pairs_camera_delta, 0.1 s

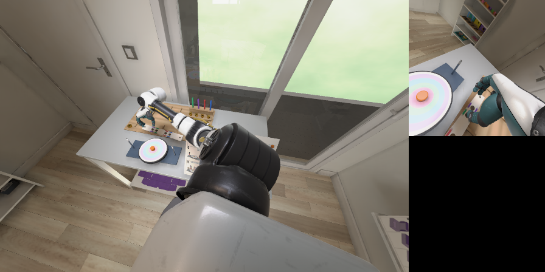R -337 -70 816, 0 60 80, -100 -3 2, 45, tips 15 17 124, 24 76 125, 6 77 126, -10 40 66, -22 39 60. Base. Head -67 53. Camera 1549, 0 -60 -80

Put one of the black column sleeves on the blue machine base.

position x=+36 y=-37 z=+22 rotation rx=+0.0 ry=-1.4 rz=-2.0 grip=-1 thumb thumb_x=+0 thumb_y=+0 thumb_z=+0 index index_x=+0 index_y=+1 index_z=+0 middle middle_x=+0 middle_y=+0 middle_z=+0 ring ring_x=+0 ring_y=+0 ring_z=+0 little little_x=+0 little_y=+0 little_z=-1 | base forward=+0 left=+0 turn_left=+0.0 | head pan=+0.1 tilt=+0.0
